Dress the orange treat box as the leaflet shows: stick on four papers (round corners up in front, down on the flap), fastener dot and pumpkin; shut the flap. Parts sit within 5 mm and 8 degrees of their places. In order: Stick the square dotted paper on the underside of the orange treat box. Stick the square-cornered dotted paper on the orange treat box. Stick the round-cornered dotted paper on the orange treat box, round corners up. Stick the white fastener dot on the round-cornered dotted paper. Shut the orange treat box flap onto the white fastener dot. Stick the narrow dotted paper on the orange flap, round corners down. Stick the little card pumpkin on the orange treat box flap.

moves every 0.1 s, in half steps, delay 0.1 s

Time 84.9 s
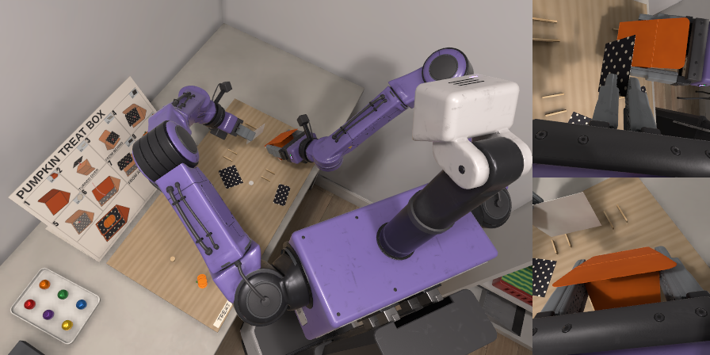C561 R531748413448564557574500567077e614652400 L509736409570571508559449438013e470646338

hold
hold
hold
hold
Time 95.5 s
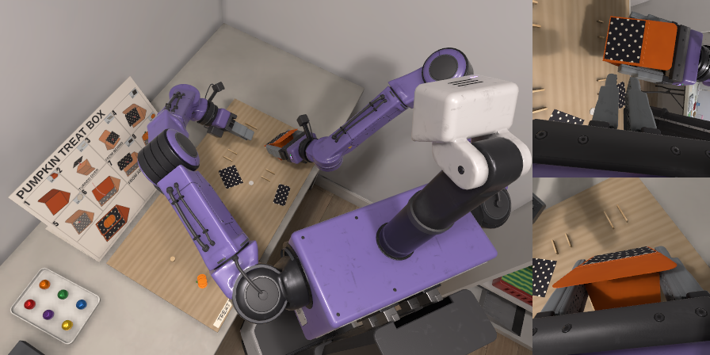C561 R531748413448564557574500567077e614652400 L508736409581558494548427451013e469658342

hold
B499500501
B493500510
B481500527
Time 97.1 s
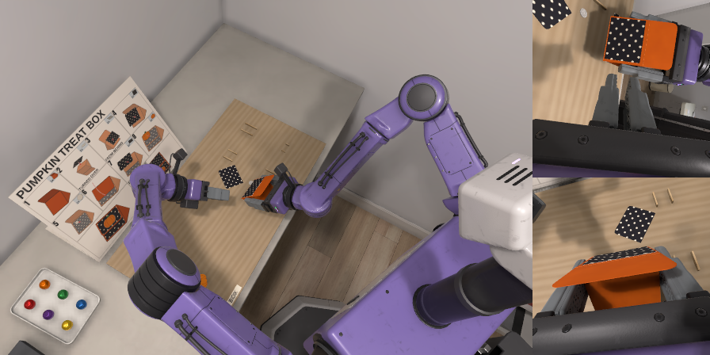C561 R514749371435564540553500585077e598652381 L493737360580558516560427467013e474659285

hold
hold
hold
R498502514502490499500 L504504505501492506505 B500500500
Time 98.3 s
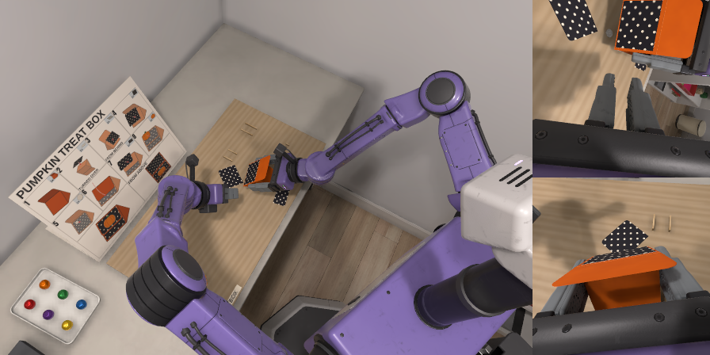C561 R513750385424562520519492598077e612656387 L498741364554574541584447484018e478643281

R500504555508462498500 L512514512507468528500
R500506555508462498500 L512514512505468529500
R499508554509462500500 L512514510506466530500
R496518542506470499500 L513514509508466530500
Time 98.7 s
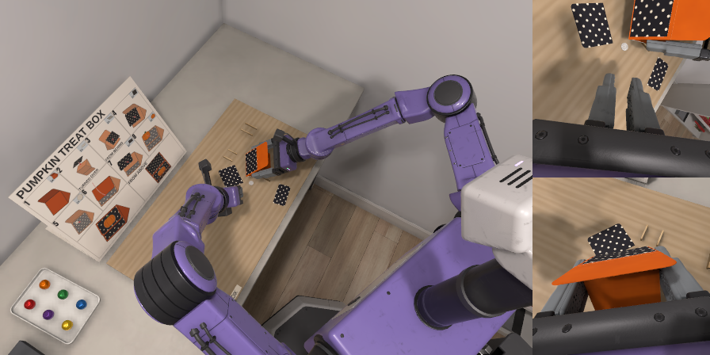C561 R512751395422563503493487599077e620663390 L500744366530579553593464501018e482637281

R493530528504480500500 L512512510508468530500
R486536509503490501500 L512512510507468528500
R484536499 L511512508507468528500
R489524496 L512512507507466528500e558500552
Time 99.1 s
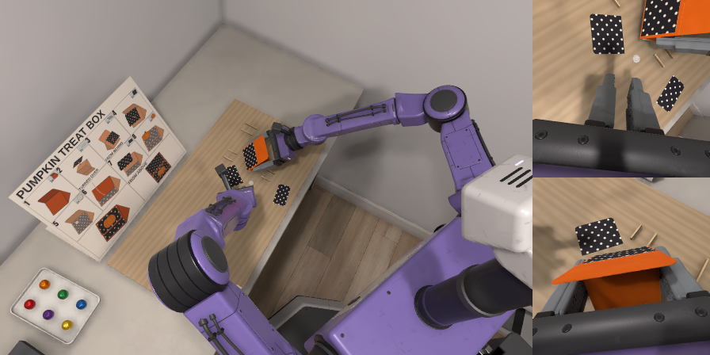C561 R511755401423563493478484596077e621673391 L503746368503580560596482520018e487636285

R496510497500500500500 L512514512507468528500
L506526522507474523500
L500538531503482516500
L492546539
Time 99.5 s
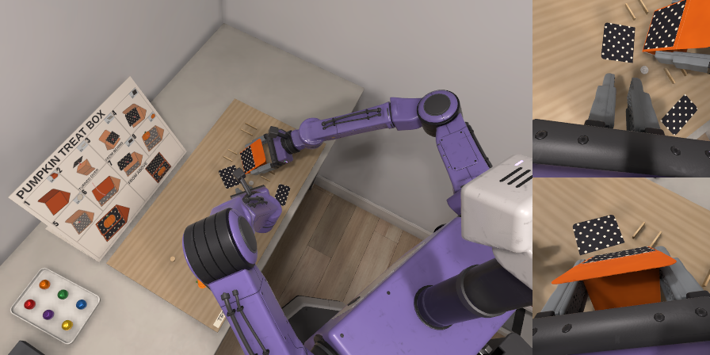C561 R510758401422563493478484596077e620676391 L505750370477576561592497538018e497638295

L491544536
L493528523
R499500498
L501500502
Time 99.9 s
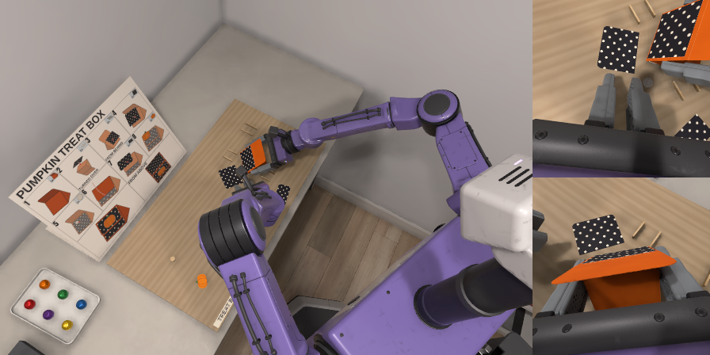C561 R509759401422563493478484596077e620676391 L503757377472575560591500542018e500646302

hold
hold
R492508497
R488516493502498499500
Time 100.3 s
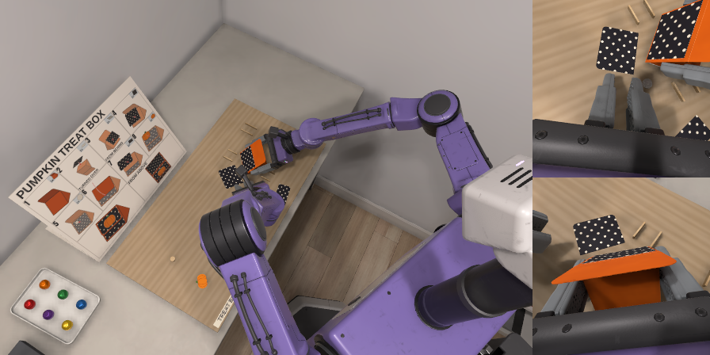C561 R510758401422563493478484596077e620676391 L503757377472575560591500542018e500646302

R488518493 L499500498
R491514495
R497508499
hold
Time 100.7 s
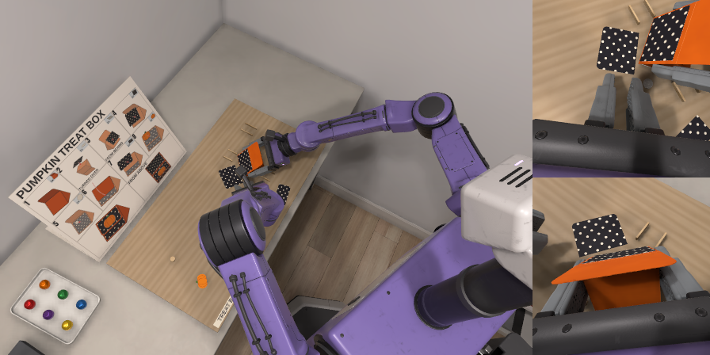C561 R507761400423563492477483596077e617678390 L503757377472575560591500542018e500646302

hold
hold
R496504497
R493506495
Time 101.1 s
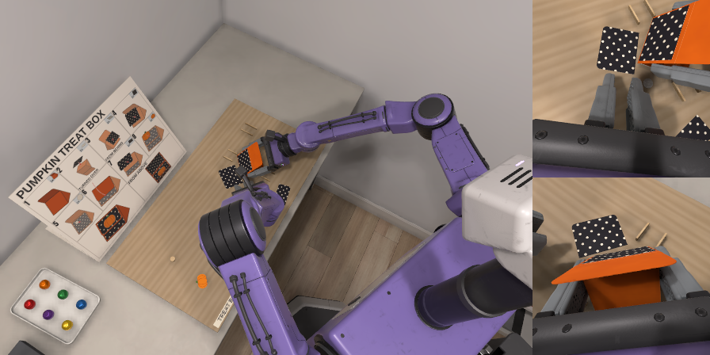C561 R507761400422562492477483596077e618679390 L503757377472575560591500542018e500646302

R490506494502500499500
R490506494
R491506495
R491506495
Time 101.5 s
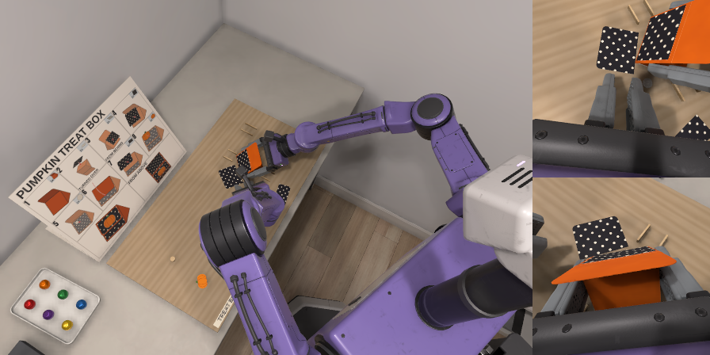C561 R507761399422562493477483596077e617679390 L503757377472575560591500542018e500646302

R491504495
R491502495
R491500495
R491496495
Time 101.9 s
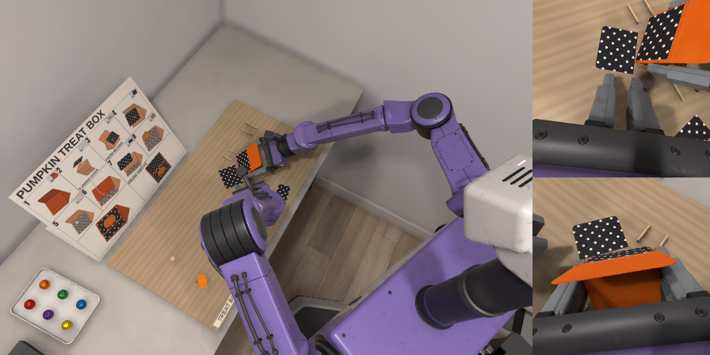C561 R507761399423563493477483596077e616678390 L504757377472575560591500542018e500646302

R491494495
R491492495
R491490495
R491490495
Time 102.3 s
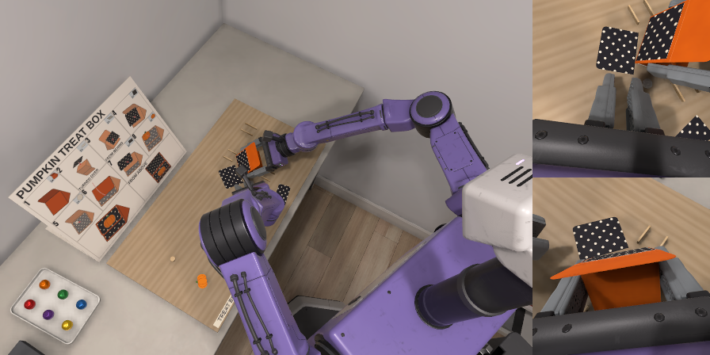C561 R506761399423564493476482596077e615677390 L503757377472575560591500542018e500646302

hold
hold
hold
R491498495497500504500
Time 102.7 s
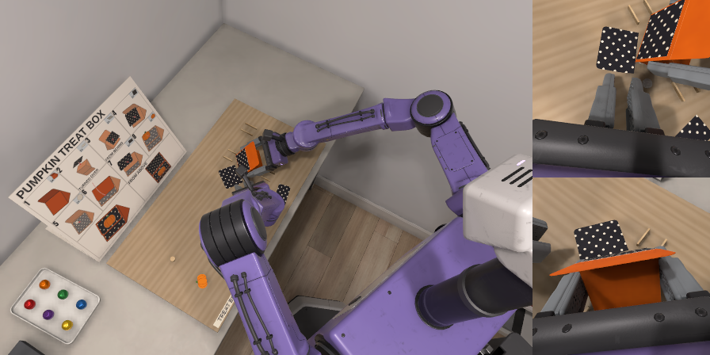C561 R506760399423563493476482596077e615676390 L503757377472575560591500542018e500646302

R491496495496500506500
R489496496495500507500
R488496495493500508500
R488496495491502509500
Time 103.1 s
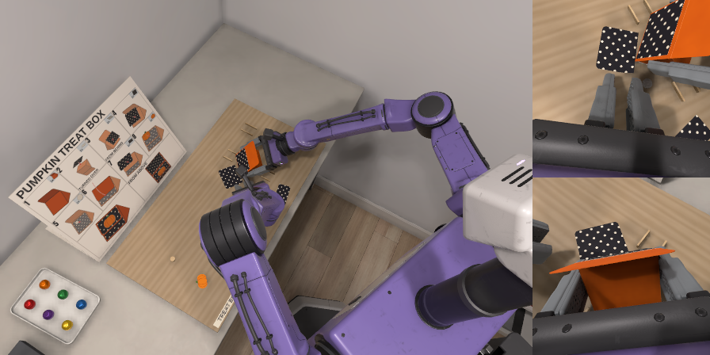C561 R506759399422562491476484596077e617678390 L503757377472575560591500542018e500646302

R488500495490502507500
R486504494489502505500
R484506494491502504500
R486510494492502502500
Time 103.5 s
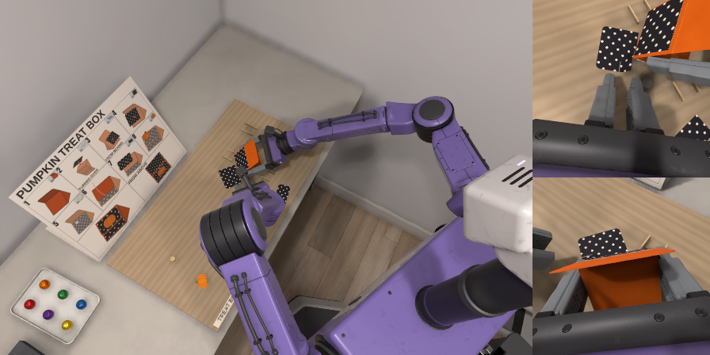C561 R505758399419558487477489597077e618682390 L503757377472575560591500542018e500646302

R488514495494502501500
R491514495
hold
hold
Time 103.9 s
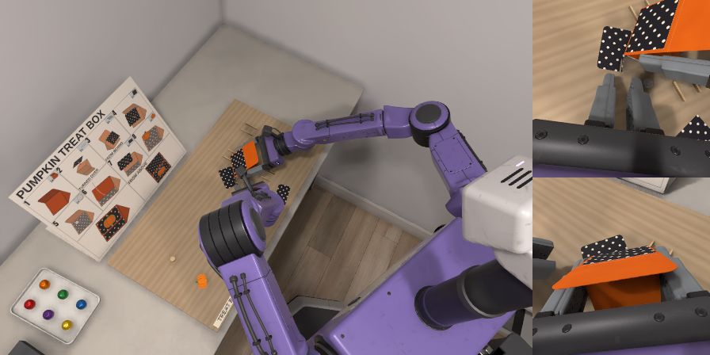C561 R502758398418555485478494597077e618686390 L503757377472575560591500542018e500646302

hold
L494510510501500502500
L489522519
L485532528
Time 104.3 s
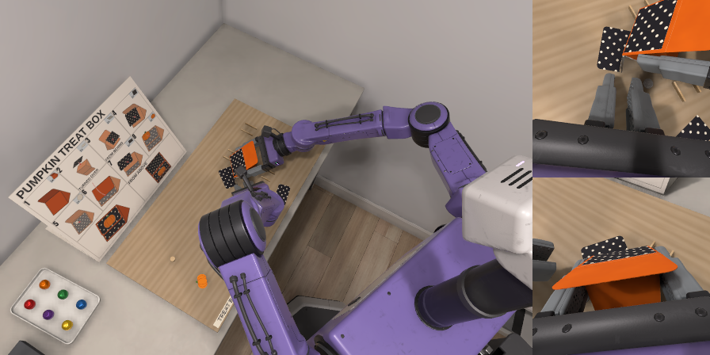C561 R502758398418555486479494598077e618686390 L503758377472574561591500542018e500647302

L484532530500498500500e505534515
L484526526e506528513
R505506502502498495500 L487518520e504520509
R518496509503498488500 L495508512
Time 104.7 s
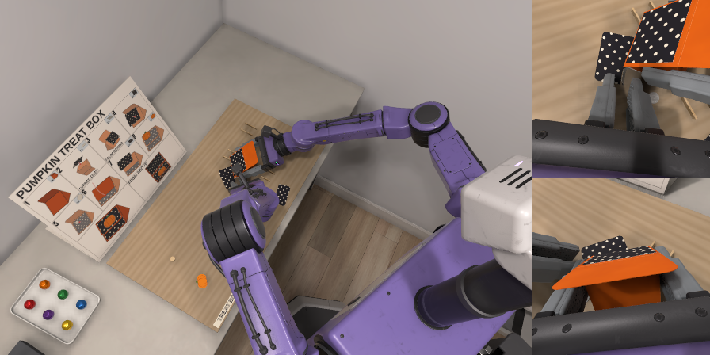C561 R502758398418555485479494597077e618686390 L500764382471574560590500543018e501653305

R533486517504498480500e496440506
R555478527503500483500e524444508 L498500505
R569476531 L498500510
R554484525 L498500514
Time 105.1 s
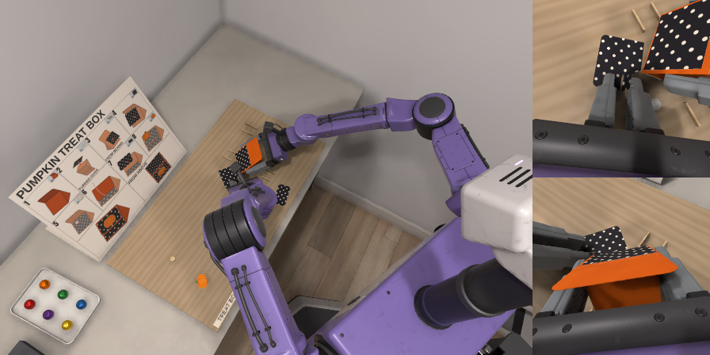C561 R507756400423562486477494597077e619678391 L499765384471574560590500543018e501654305

L500502513
L498502510
hold
R498500501
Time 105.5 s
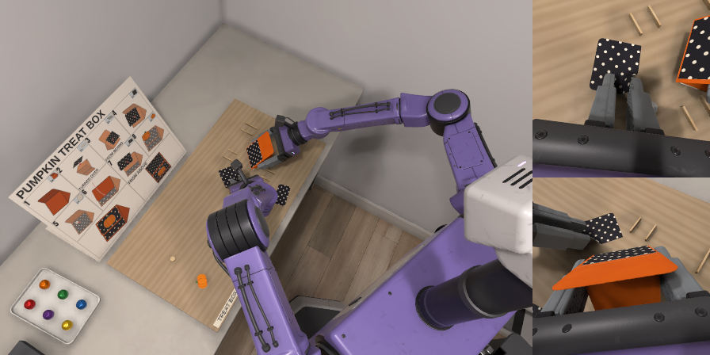C561 R514754403423563486477494597077e625676391 L499764386471574560590501543018e502655306

L500500500502500499482
hold
hold
L497500499500500500500
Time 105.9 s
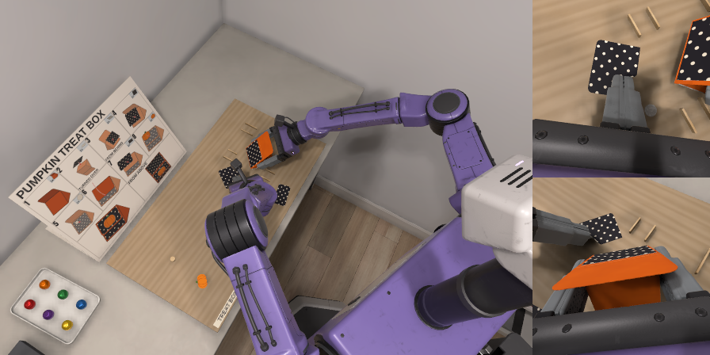C561 R514754404423563486477494597077e625675391 L499765386471574561590500543000e502655306

hold
hold
L497500499497500499500
L496500500489500496500e504494500
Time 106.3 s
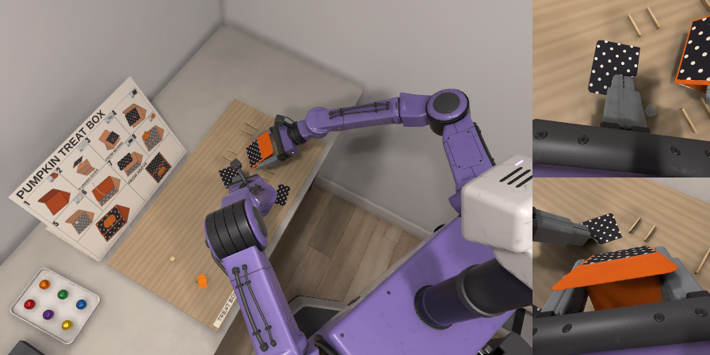C561 R514754404423563486477494597077e625675391 L499765386472574561591500542000e502655306

L494498501479500493500e507492501
L495498503472498487500e507494501
L493494504469498486500e492504497
L494492505468500484500e472520493
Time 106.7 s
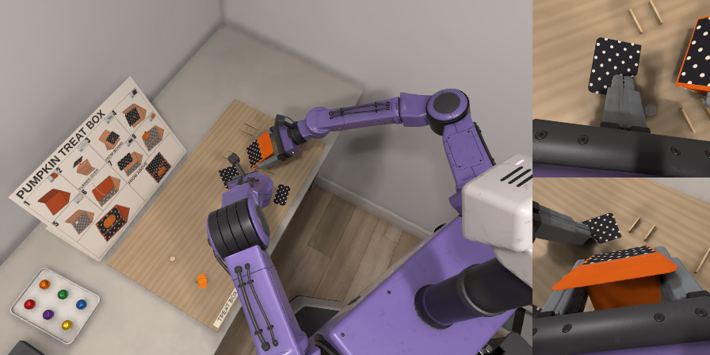C561 R514754404423563486477495597077e625675391 L499765386475582551590500543000e502654306

L493492508465500484500
L494492505468500484500
L494490505474500488500
L498486505483500493500
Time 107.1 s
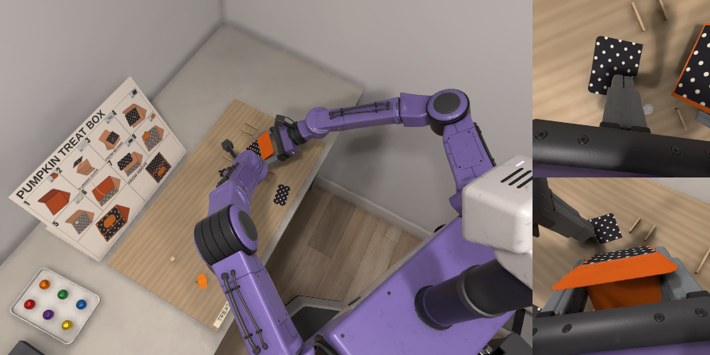C561 R514754404423563486477494597077e625675391 L498763387485594532590500543000e497660305

L502480504490500494500
L500478504494500496500
L496478506495500498500
L496472506
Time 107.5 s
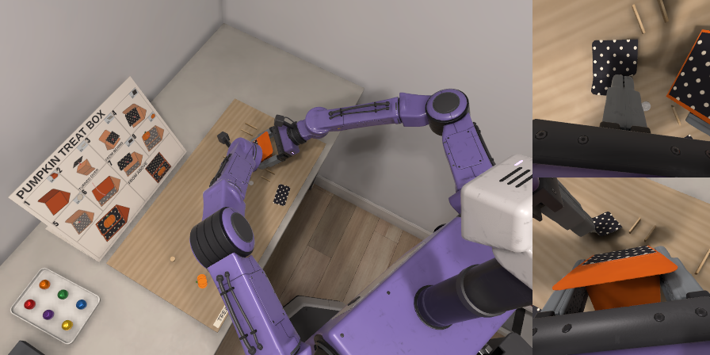C561 R514754404423563486477494597077e625675391 L498760388489597524590500543000e496662305

L500462504
L501446502
L500432500
L499432498
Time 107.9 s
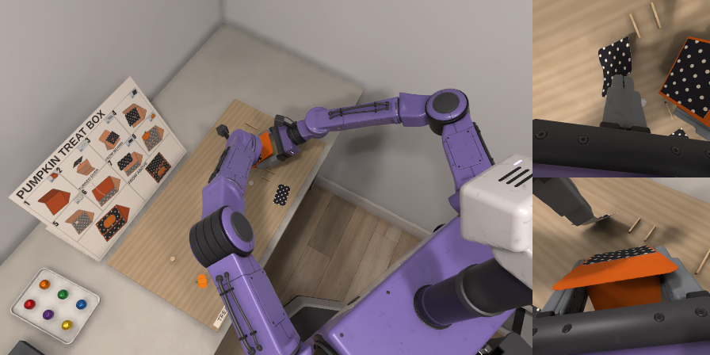C561 R514754404423563486477495597077e625675391 L498753389489597522590500543000e496659304

L500442500
L500464500
hold
L500496500
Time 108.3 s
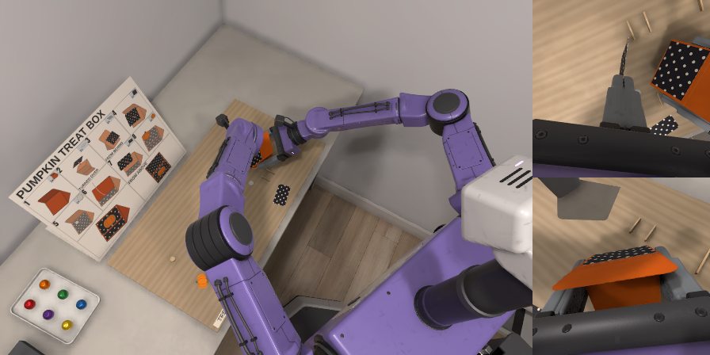C561 R514754404423563486477494597077e625675391 L498742389489597522590500543000e495652302

hold
hold
L494496492504508505500
L490492485507516510500e494470483
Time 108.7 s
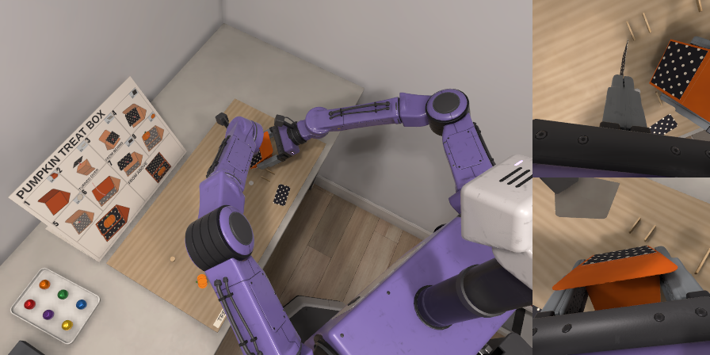C561 R514754404423563486477494597077e625675391 L498741389489597522591500542000e495652301

L482486477511524514500
L482482473513528518500
L480480472517530521500
L482482471517532521500
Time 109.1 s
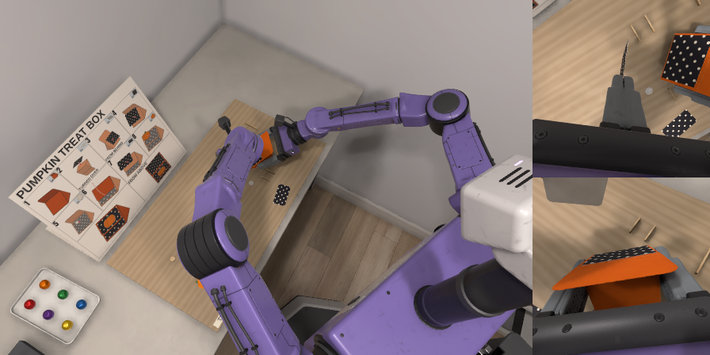C561 R514754404423563486477495597077e625676391 L495739385484593532596507528000e493645297

L482482471517532521500
L482480471515532522500
L480480472515532522500
R498500496500502500500 L482480473515532522500
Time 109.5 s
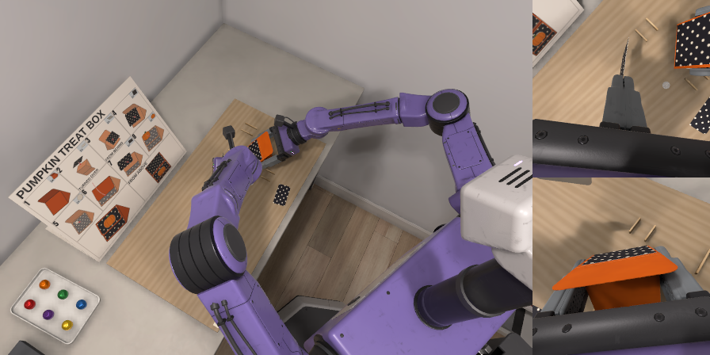C561 R514754404423563486477495597077e625676391 L491735380479586546598519509000e492636290

R488500479500510500500 L482482471517532521500
R475500457498520501500 L483482470517530521500
R460500431498530501500 L482482469516530519500
R452500415499538503500 L483480470515532522500
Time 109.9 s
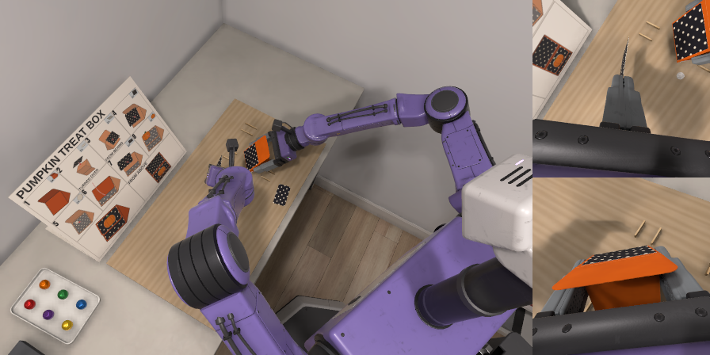C561 R511754399422562492486495599077e623673391 L488732374478578559594533492000e493629284

R448502407499542503500 L482480471517532521500
R451504408496542502500 L484480472517532521500
R452504410496542502500 L484480472517532521500
R454502409498544501500 L484478472518532523500
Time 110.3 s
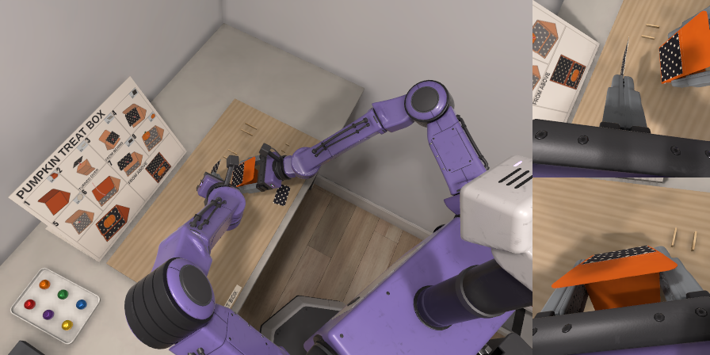C561 R502755382422561511512497599077e607664387 L484728369482568571586546477000e482631273

R454502407499544503500e381482433 L486480471518532523500
R455502408499542503500 L487480469517532521500
R460502417499538503500 L487480469517532521500
R468506433498530501500 L486480471517532521500
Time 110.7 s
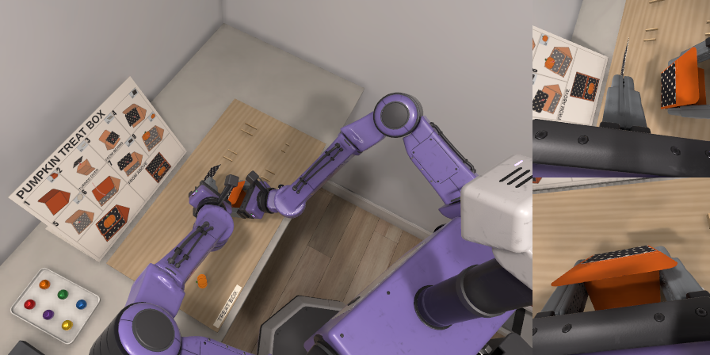C561 R493755365427560532539498592077e586660376 L482724363489558581572561466000e471637259

R481520460500518500500 L489482477514528520500
R492536484 L492486479510522515500
R499536498 L495492489506514508500
R501528502498500501500
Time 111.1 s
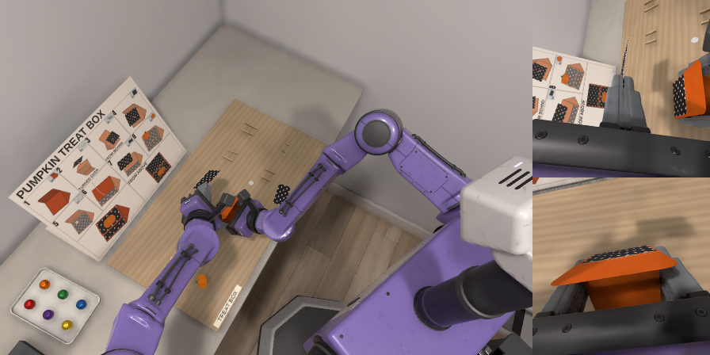C561 R490760358431560540549498587077e575664368 L480721358497550587558572461000e465643246

R501518502
R500512500
hold
hold
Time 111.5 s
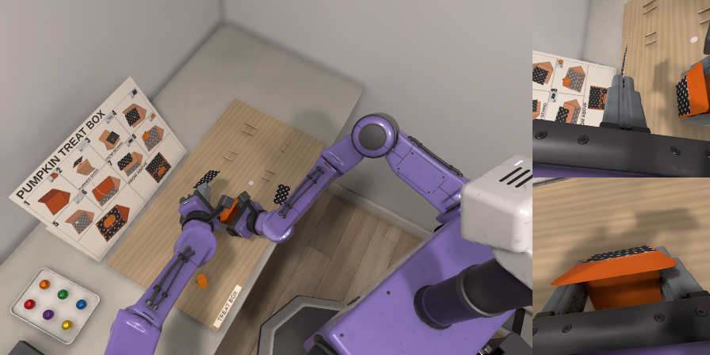C561 R490763358431560540549499587077e575668368 L480721358498549587557572460000e465645244

R502500499
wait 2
R500500500500500500517 L499496494503506505500
R502498499 L496490487507514510500
R509490496 L492486479511522514500
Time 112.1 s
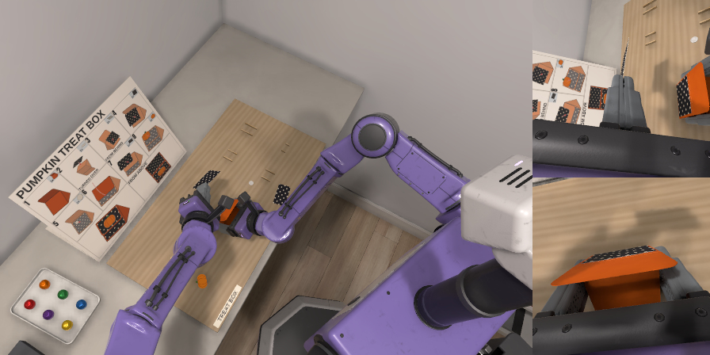C561 R490763358431560539549499587082e575668368 L479720358499549587556573460000e464645243

R519482489 L490484474515526517500
R531470481 L490482469515528517500
R543462475e512454503 L490482469516530519500
R558450468e515442499 L492482470514530520500
